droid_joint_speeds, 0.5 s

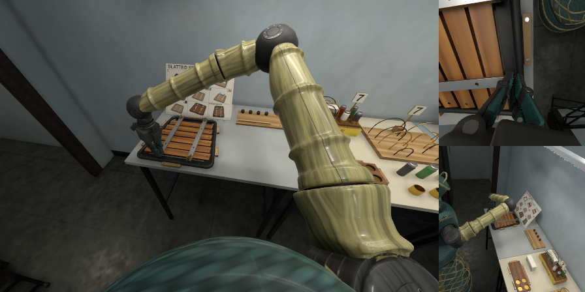R joints 113 15 61 99 -70 -65 -145, 704 91 49, 0 0 -100, -62 78 0, 7. Torso joints 562. Base. Head -18 45. Camera 128 -26 593, 67 -22 -71, -31 -95 0

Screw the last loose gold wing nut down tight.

[0.18, -0.11, -0.24, 0.00, 0.23, 0.21, 1.88, 1.00, 0.000, 0.000, 0.000, 0.000, 0.00, 0.00]
